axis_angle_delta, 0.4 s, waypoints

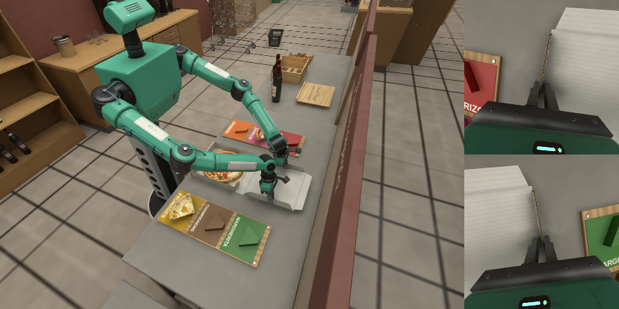R 781 -128 38, 25 -23 -94, -3 -97 23, 13. L 782 119 34, 24 23 -94, 1 -97 -24, 11. Base. Camera 916 -741 984, -34 62 -71, 90 43 -5

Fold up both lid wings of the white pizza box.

right position: -0.2 -0.8 -0.3; rotation: 1.00 -0.06 0.06 26.6; gripper: 3.8
left position: -0.2 0.7 -0.1; rotation: -1.00 -0.06 -0.06 26.6; gripper: 3.8
base: 0.0 0.0 0.0
